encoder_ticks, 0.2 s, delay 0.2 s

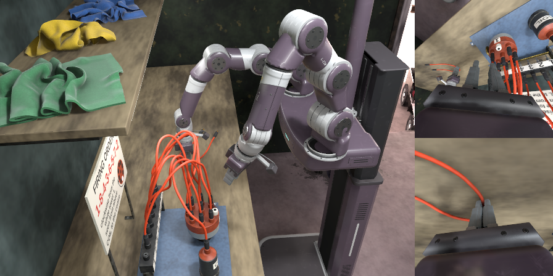R joints -7 75 -5 85 0 25 -3, 522 -132 847, 1 0 -100, -17 99 0, 6. L joints 23 12 13 137 -109 -22 48, 359 232 1073, 30 -25 -92, 65 76 1, 24. Torso joints 816. Base. Camera 416 1068 1831, 1 -81 -58, -100 3 -6
1969,2902,1989,3014,2052,2330,2011,6,2315,2179,2197,3603,804,1798,2599,24,816,0,0,2048

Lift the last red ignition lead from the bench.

1967,2768,2003,3136,2018,2297,1952,0,2315,2179,2197,3603,804,1798,2599,24,816,0,0,2048
